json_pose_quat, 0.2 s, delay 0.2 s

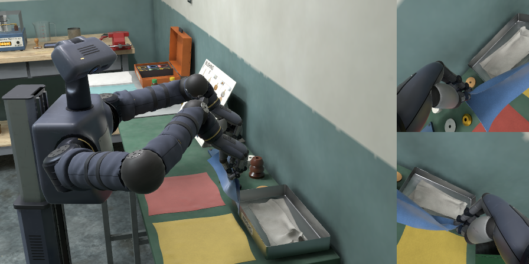R 503 -119 192, -1 3 -100, 100 4 -1, 0, tips 15 41 123, 25 49 125, 5 41 121, -10 43 56, -22 42 51. L 495 95 191, -1 -3 -100, -100 -4 1, 0, tips 17 -42 125, 25 -51 126, 6 -46 123, -10 -43 56, -22 -42 51. Base. Camera 478 -1404 843, -5 93 -37, 100 5 -2
{"right": {"position": [0.503, -0.119, 0.192], "rotation": [0.013, -0.694, -0.720, -0.008], "gripper": 0.000, "thumb": [0.015, 0.041, 0.123], "index": [0.025, 0.049, 0.125], "middle": [0.005, 0.041, 0.121], "ring": [-0.010, 0.043, 0.056], "little": [-0.022, 0.042, 0.051]}, "left": {"position": [0.495, 0.095, 0.191], "rotation": [0.016, 0.720, -0.694, 0.008], "gripper": 0.000, "thumb": [0.017, -0.042, 0.125], "index": [0.025, -0.051, 0.126], "middle": [0.006, -0.046, 0.123], "ring": [-0.010, -0.043, 0.056], "little": [-0.022, -0.042, 0.051]}, "base": [0.000, 0.000, 0.000]}

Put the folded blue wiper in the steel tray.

{"right": {"position": [0.537, -0.149, 0.190], "rotation": [0.015, -0.662, -0.750, -0.008], "thumb": [0.021, 0.080, 0.099], "index": [0.016, 0.027, 0.114], "middle": [0.003, 0.030, 0.113], "little": [-0.021, 0.041, 0.052]}, "left": {"position": [0.510, 0.063, 0.189], "rotation": [0.016, 0.749, -0.662, 0.008], "thumb": [0.022, -0.086, 0.098], "index": [0.016, -0.028, 0.114], "middle": [0.004, -0.030, 0.112], "little": [-0.021, -0.042, 0.051]}}
